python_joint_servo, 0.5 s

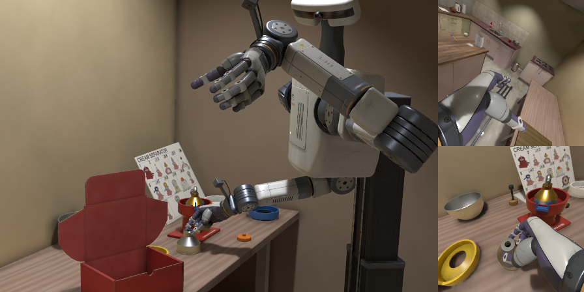R joints -37 15 7 117 -29 -40 118, 370 -381 70, 68 18 -71, 25 -97 0, 19, tips 16 23 124, 16 70 126, 6 43 74, -10 41 66, -21 39 59. L joints 2 88 35 131 42 -106 138, 447 512 626, 87 16 -46, 19 -98 1, 96, tips 15 12 123, 21 -106 124, 4 -106 125, -13 -107 122, -28 -104 102. Torso joints 842. Base. Camera 596 1618 723, -15 -97 -18, -99 15 3
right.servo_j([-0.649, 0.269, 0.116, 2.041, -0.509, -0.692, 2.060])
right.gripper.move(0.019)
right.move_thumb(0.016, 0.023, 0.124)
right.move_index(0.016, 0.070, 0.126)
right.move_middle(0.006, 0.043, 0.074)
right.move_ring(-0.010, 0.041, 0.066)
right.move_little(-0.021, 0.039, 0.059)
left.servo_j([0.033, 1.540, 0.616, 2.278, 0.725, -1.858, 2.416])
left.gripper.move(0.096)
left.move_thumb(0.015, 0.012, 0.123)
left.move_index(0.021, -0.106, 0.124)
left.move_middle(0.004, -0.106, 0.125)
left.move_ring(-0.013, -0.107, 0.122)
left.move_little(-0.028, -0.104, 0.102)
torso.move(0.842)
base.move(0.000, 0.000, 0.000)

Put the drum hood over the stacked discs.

right.servo_j([-0.669, 0.296, 0.128, 2.165, -0.455, -0.815, 2.030])
right.gripper.move(0.003)
right.move_thumb(0.017, 0.038, 0.121)
right.move_index(0.017, 0.053, 0.122)
right.move_middle(0.007, 0.044, 0.069)
right.move_ring(-0.010, 0.041, 0.060)
right.move_little(-0.020, 0.040, 0.054)
left.servo_j([0.034, 1.537, 0.618, 2.276, 0.725, -1.858, 2.412])
